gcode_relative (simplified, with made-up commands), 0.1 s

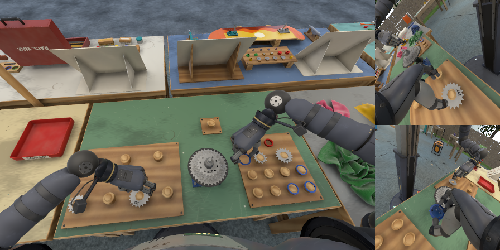R 346 -224 162, -26 -6 -96, -36 93 4, 23, tips 17 20 106, 16 73 108, 7 44 67, -10 42 60, -22 41 54. L 289 154 95, -1 -3 -100, 14 99 -3, 66, tips 15 -6 125, 24 -87 126, 6 -87 125, -10 -40 66, -21 -39 59. Base. Head -5 55. Camera 122 -5 720, 57 -5 -82, -8 -100 0

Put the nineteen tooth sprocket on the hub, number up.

T1 G91 G1 X1.1 Y19.8 Z7.1 A0.0 B0.0 C0.0 S19.9
T2 G91 G1 X-1.0 Y4.4 Z-7.3 A-0.2 B0.0 C-0.1 S66.7
